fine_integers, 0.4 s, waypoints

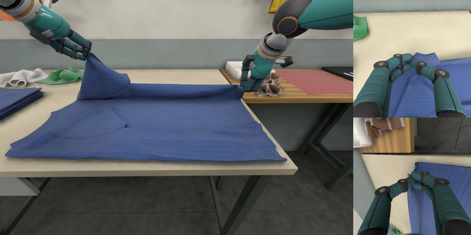R 671 -233 858, 54 1 -84, -84 0 -54, 0, tips 0 -3 141, 12 6 144, -12 7 145. L 657 277 966, 72 -12 -69, -14 -99 2, 0, tips 0 4 141, 12 -8 145, -12 -6 144. Base. Head 0 35. Camera 196 0 1058, 81 0 -58, 0 -100 0
67134,-23323,85834,-19018,18885,-5497,0,0,-331,14094,1151,604,14437,-1152,717,14472,65715,27661,96584,28147,-1947,12068,0,0,411,14144,1152,-822,14468,-1151,-621,14440,0,0,0,-12,6188

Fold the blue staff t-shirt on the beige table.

65739,-23327,84754,-18851,18721,-5724,0,0,1428,13006,1152,-1089,13538,-1152,-1066,13556,62726,27752,93782,27543,-2316,12765,0,0,-1455,13024,1152,908,13615,-1151,992,13599,9,-2,0,-12,6193
